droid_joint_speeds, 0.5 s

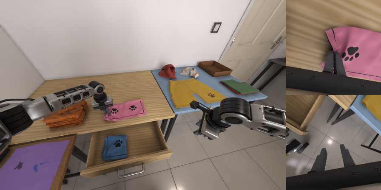R joints 48 72 -66 135 57 -80 3, 350 -258 913, 26 0 -96, 83 -51 22, 36. L joints 64 37 -80 72 73 -77 50, 516 236 820, 1 -2 -100, 26 -97 2, 4. Torso joints 449. Base. Head 0 42. Camera 124 0 1329, 74 0 -67, 0 -100 0

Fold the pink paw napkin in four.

[0.00, 0.00, 0.00, 0.00, 0.00, 0.00, 0.00, 0.67, 0.05, -0.03, 0.01, 0.02, 0.00, -0.08, 0.04, 1.00, 0.000, 0.000, 0.000, 0.000, 0.00, 0.00]
